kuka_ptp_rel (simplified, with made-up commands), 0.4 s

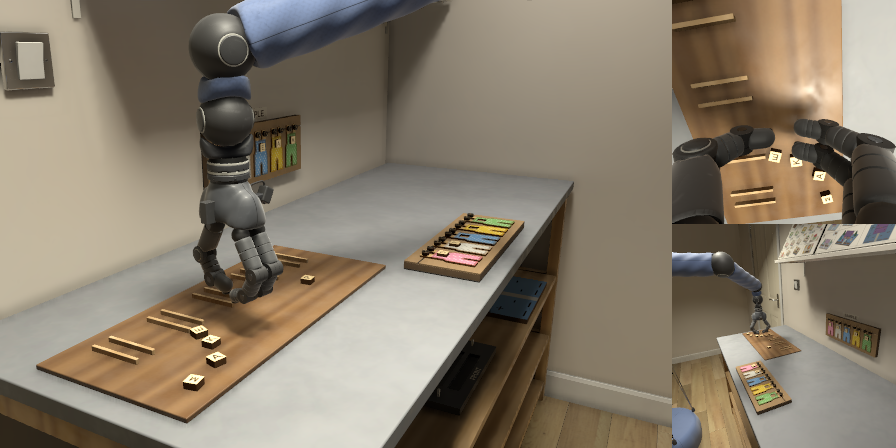R joints 89 18 -110 78 -70 3 -21, 858 -58 57, -1 0 -100, -99 14 1, 20, tips 0 -22 159, 15 20 160, -15 20 160. Torso joints 779. Base. Camera 283 590 418, 50 -82 -28, -85 -52 1

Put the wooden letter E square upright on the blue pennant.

PTP_REL {A1 -2.05, A2 -5.15, A3 0.91, A4 -6.37, A5 -0.39, A6 -0.10, A7 7.86}
GRIP(20.1)
